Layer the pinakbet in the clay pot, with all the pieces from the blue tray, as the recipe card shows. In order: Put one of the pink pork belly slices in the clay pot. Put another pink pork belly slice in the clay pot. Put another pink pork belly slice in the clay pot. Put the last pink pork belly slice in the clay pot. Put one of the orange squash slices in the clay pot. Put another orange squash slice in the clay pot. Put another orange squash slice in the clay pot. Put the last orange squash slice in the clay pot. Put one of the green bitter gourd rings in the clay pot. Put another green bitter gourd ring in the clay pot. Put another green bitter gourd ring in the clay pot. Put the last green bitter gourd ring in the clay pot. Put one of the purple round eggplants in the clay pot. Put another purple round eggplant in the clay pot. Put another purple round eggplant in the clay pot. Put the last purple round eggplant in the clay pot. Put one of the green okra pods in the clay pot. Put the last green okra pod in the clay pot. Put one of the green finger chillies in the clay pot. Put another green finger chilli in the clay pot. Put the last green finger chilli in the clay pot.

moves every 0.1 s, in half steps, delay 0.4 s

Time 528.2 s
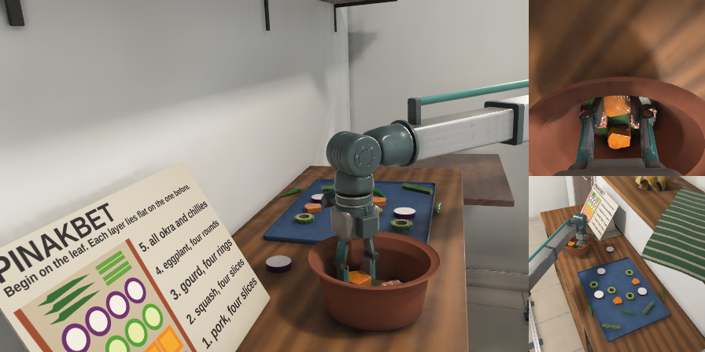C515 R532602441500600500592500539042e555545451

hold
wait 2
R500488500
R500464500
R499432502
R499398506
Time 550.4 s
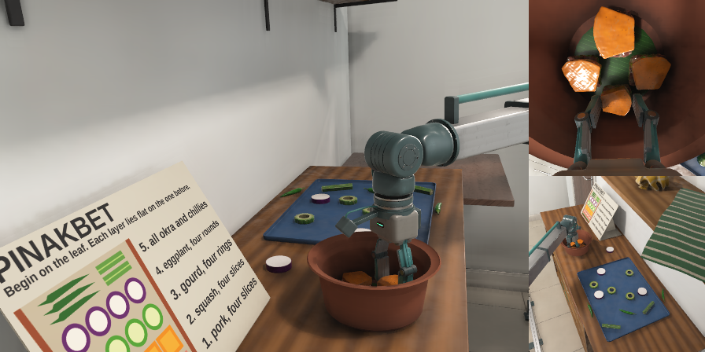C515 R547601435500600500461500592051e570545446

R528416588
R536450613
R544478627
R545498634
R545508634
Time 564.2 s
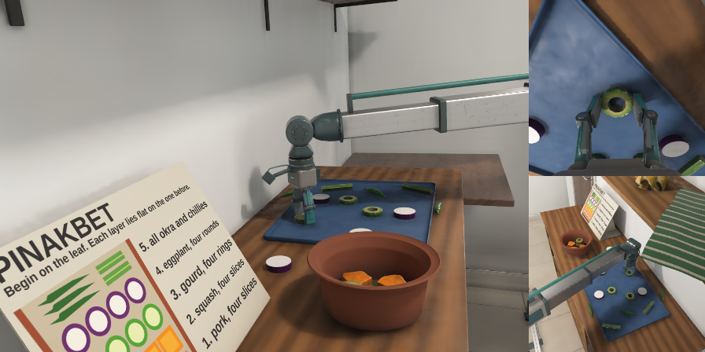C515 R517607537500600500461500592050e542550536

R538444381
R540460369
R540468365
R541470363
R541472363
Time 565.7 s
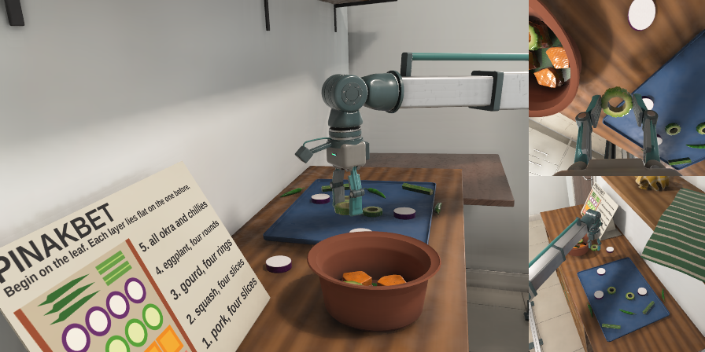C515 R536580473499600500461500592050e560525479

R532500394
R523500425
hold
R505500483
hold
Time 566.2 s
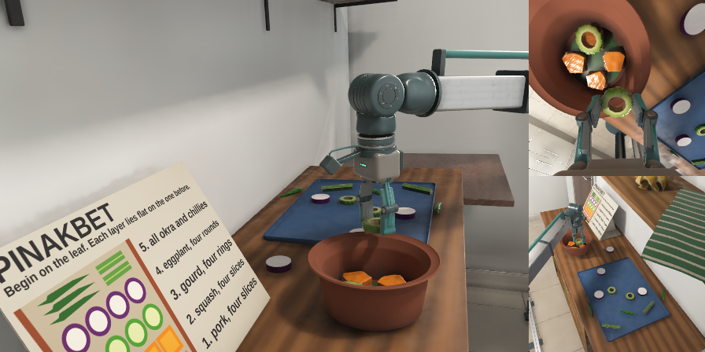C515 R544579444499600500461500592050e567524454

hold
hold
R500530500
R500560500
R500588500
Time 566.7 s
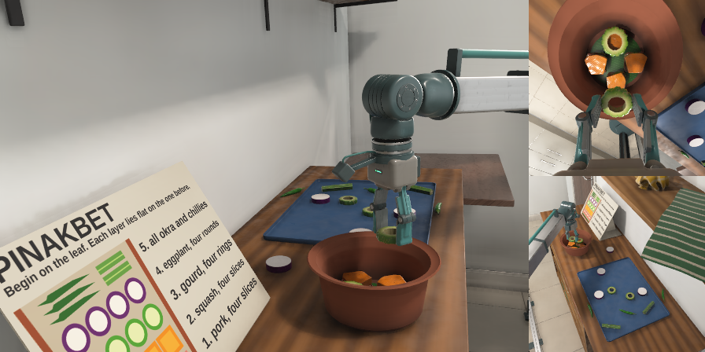C515 R547579435499600500461500592050e569524446

R500596500
R500586500
R500566500
R500540500
hold
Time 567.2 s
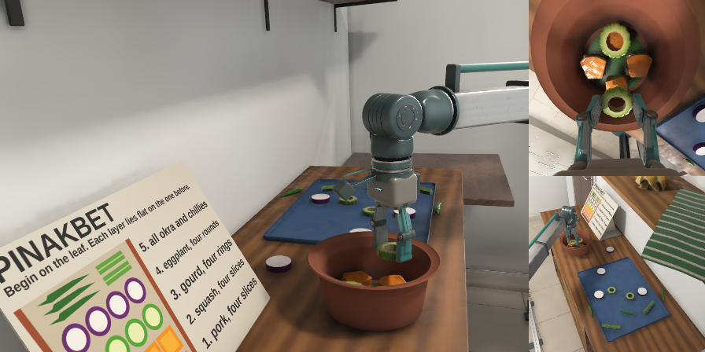C515 R547588435500600500461500592050e569531446

hold
hold
hold
R500500500501500498508
hold
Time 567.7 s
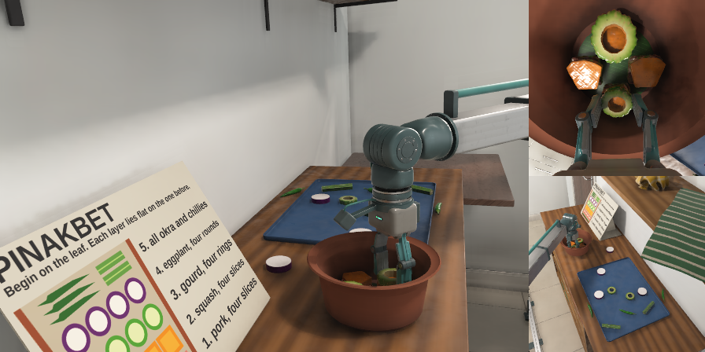C515 R547599435500600500461500592050e569542446

hold
hold
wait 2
R500496500
R500476500
R500450500
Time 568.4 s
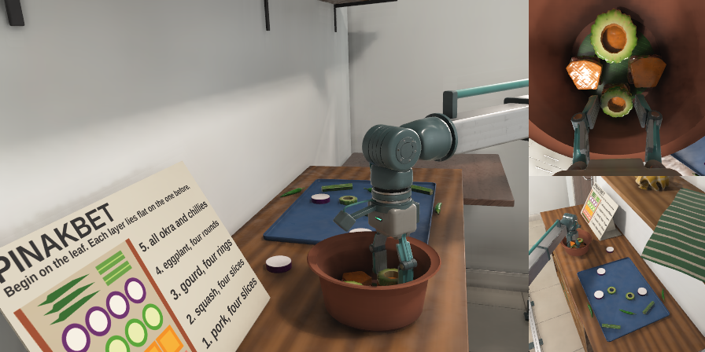C515 R547599435500600500461500592058e569542446

R502416510
R503394523500502500500
R509396556500508500500
R513416588500518500500
R517450614500528500500
R518474627500536500500
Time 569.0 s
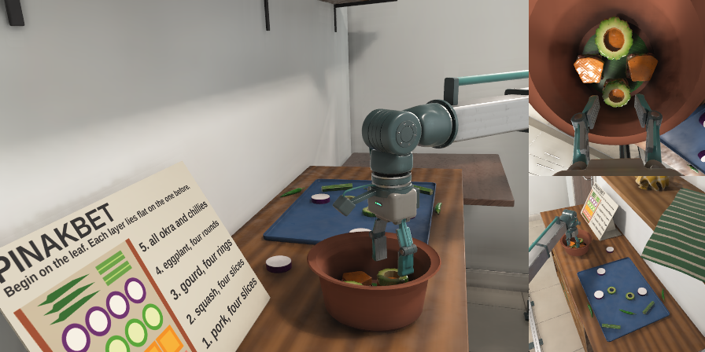C515 R547590435500600500461500592058e569537446

R519494634500542500500
R520502637500544500500
R519510639502546501500
R519516639502546501500
R518524636502544501500
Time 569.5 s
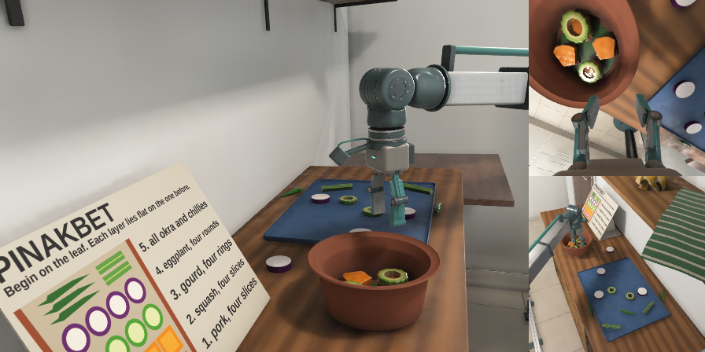C515 R550577455500600499476501597058e572523461

R519530634501544498500
R519534634501544498500
R519536634501544498500
R519536634500544500500
R520538632502544501500
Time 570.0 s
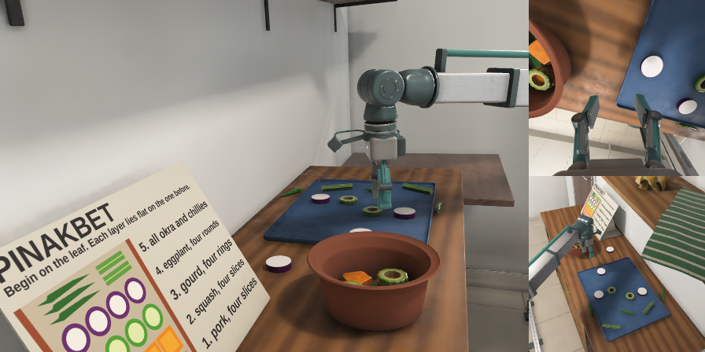C515 R554580483500600500508500600058e578525486

R520538632502546501500
R520538632502546501500
R519538634500544500500
R521536630500544500500
R518532612500540500500
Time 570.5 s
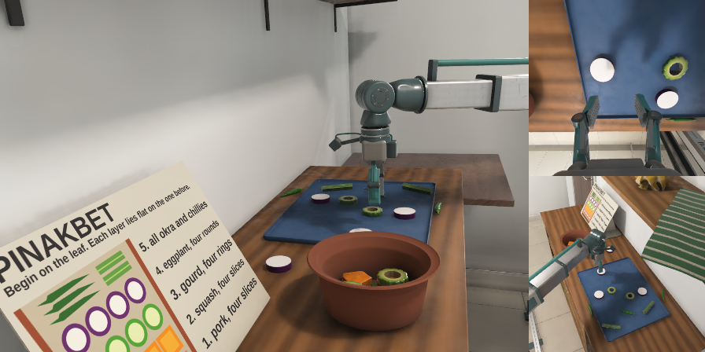C515 R558587510500600500539500592058e582531510

R514524589503534499500
R507514555503524499500
R503508528
hold
hold
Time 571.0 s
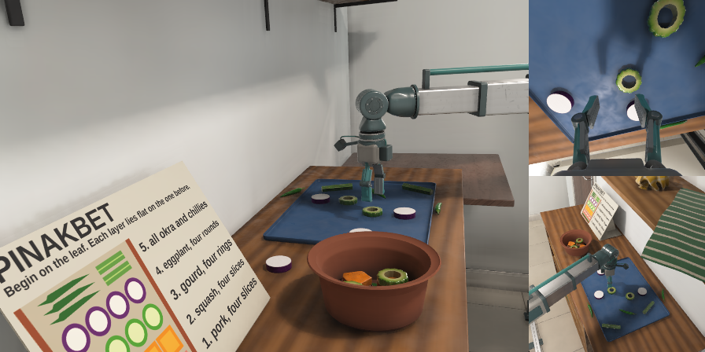C515 R562595535500600499565501576058e586538533

hold
R500516500500500500510
R500532500
R499548502
R500554500
R500548500
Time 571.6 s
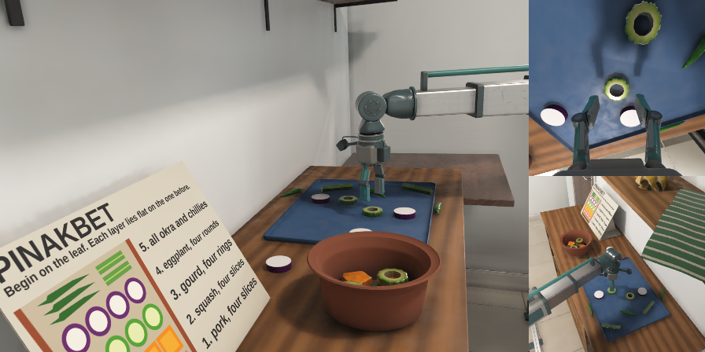C515 R563596541500600500571500571058e587540539

R500538500
hold
R500510500
hold
hold
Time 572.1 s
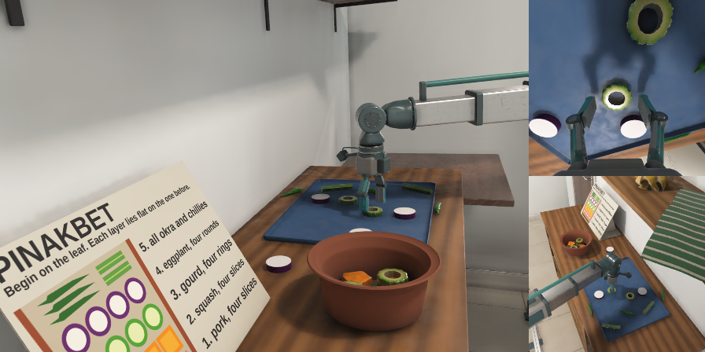C515 R563604541500600500571500571068e587547539

hold
R500500500500500500480
hold
hold
hold
hold
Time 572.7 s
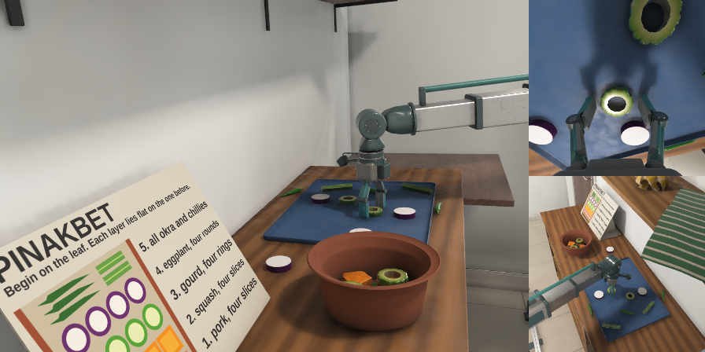C515 R563607541500600500571500571068e587549539

hold
R500486500
R498464499
R496434485500502500500
R490410463500506500500
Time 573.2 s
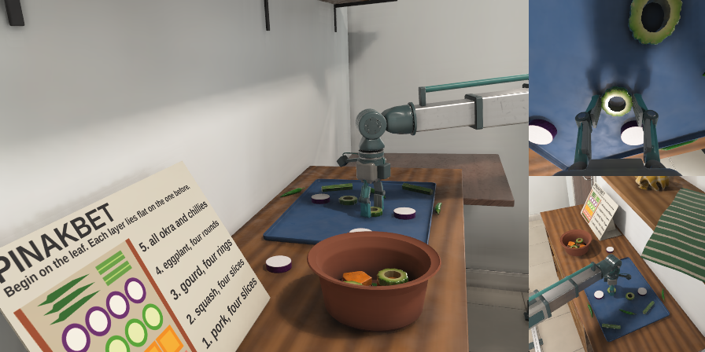C515 R563607541500600500571500571050e587549539

R481410433500510500500
R472424403500512500500
R465446383500514500500
R462462371500514500500
R461470366500514500500
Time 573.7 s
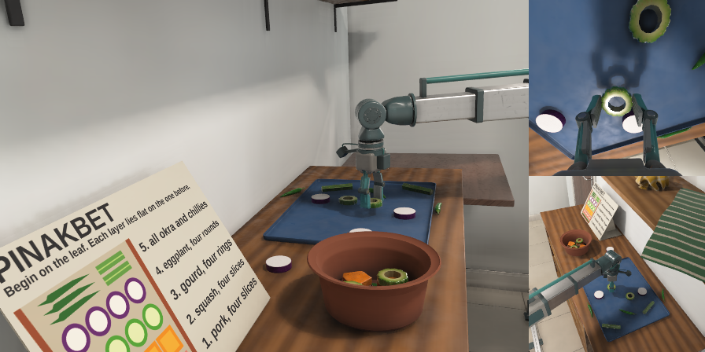C515 R562599539500600500571500570050e587542537

R462474364500514500500
R460474364499514502500
R460474364497514501500
R460474364497514501500
R462476364498514499500
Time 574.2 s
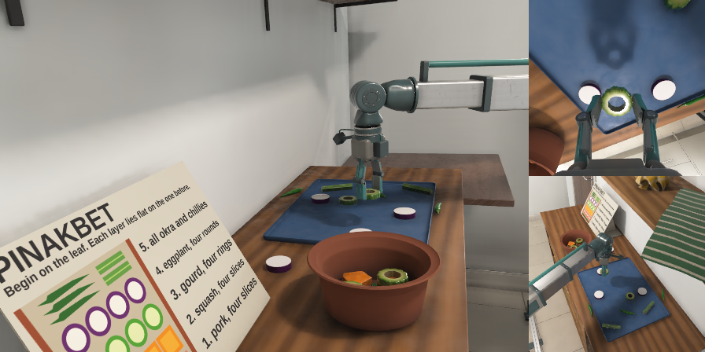C515 R555587516500600501578499563050e580532518

R462478364500514500500
R460482364500514500500
R460486364500514500500
R461492362498514499500
R461496362498514499500
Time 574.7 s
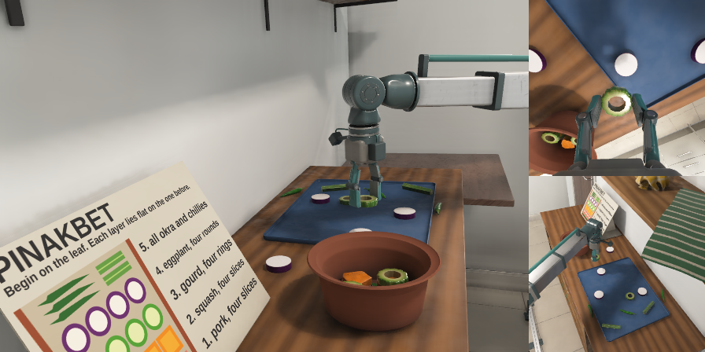C515 R547582489500600500584500555050e571527494

R461498362499514502500
R463498373499514502500
R469500393499512502500
R479500426500510500500
R489500460
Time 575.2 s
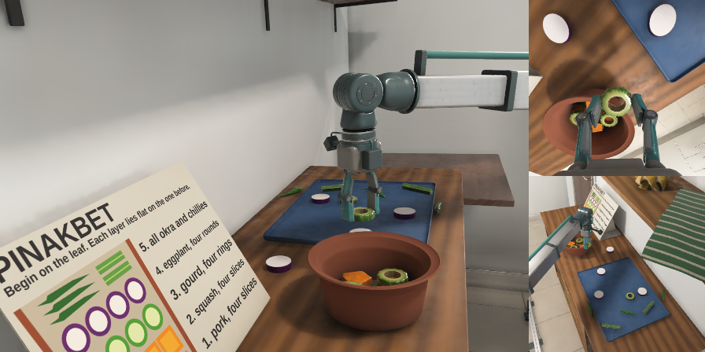C515 R539579461500600500589499546050e562525469

hold
hold
hold
R500530500
R499560502
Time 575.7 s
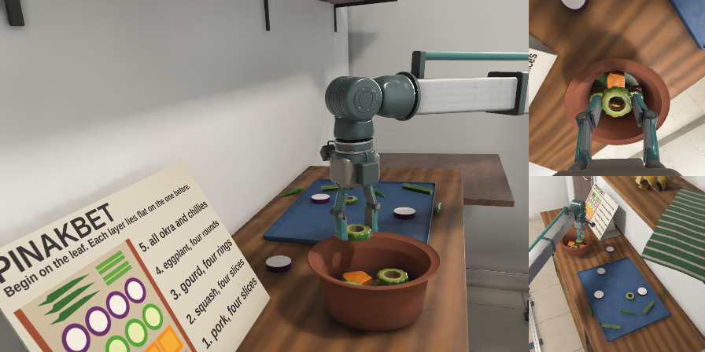C515 R533579441500600501592500539050e555524450

R499588502498500499500
R497596501
R500584500
R500566500
R501540498
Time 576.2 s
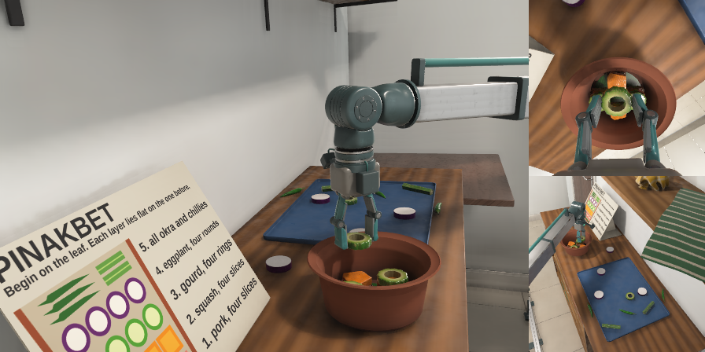C515 R533584440500600500592500539050e555528450

R500520500
hold
hold
hold
R500500500500500500508
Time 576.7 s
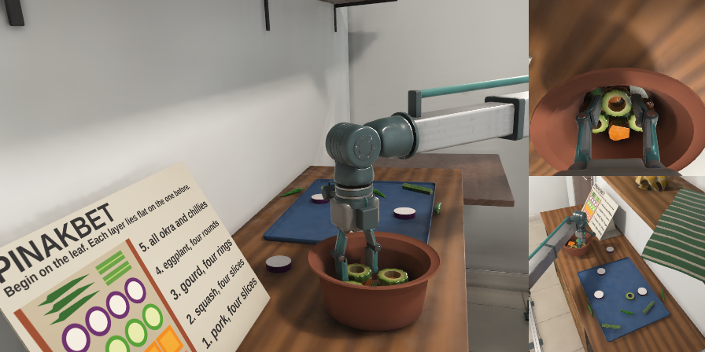C515 R532599440500600500592500539050e555541450

hold
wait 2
R500486500
R500462500
R501428507
R503398519
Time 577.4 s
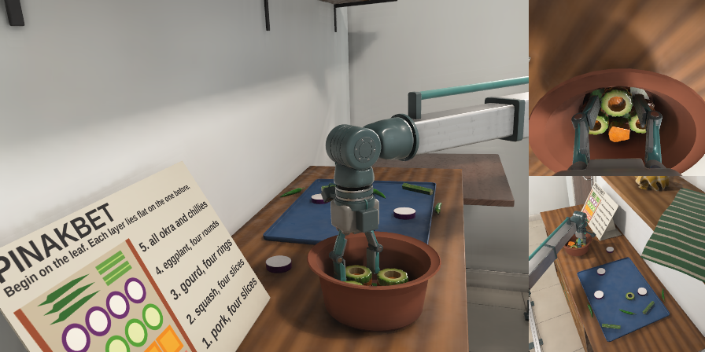C515 R532599440500600500592500539058e555542450

R507390549
R512408583
R516438616
R519470634
R520490641
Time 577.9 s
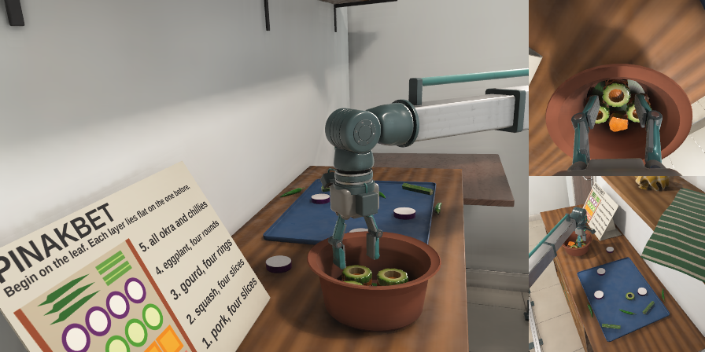C515 R532590441500600500592500539058e555534451

R521504646
R520510648
R520516648
R521522646
R519526643
